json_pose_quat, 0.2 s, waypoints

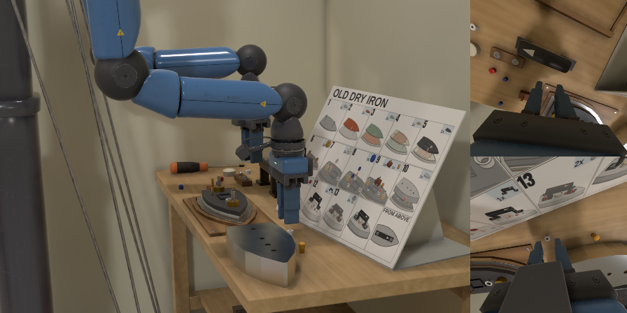R 395 -212 843, 0 0 -100, 1 -100 0, 26. L 416 109 893, 0 -1 -100, 20 -98 1, 27. Base. Camera -76 -1615 1296, 25 94 -22, 97 -26 -3
{"right": {"position": [0.395, -0.212, 0.843], "rotation": [0.001, -1.000, -0.004, 0.002], "gripper": 0.026}, "left": {"position": [0.416, 0.109, 0.893], "rotation": [0.003, 0.995, 0.102, -0.001], "gripper": 0.027}, "base": [0.000, 0.000, 0.000]}

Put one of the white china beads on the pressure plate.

{"right": {"position": [0.394, -0.212, 0.844]}, "left": {"position": [0.429, 0.162, 0.896], "rotation": [-0.001, 0.989, 0.150, -0.003]}}
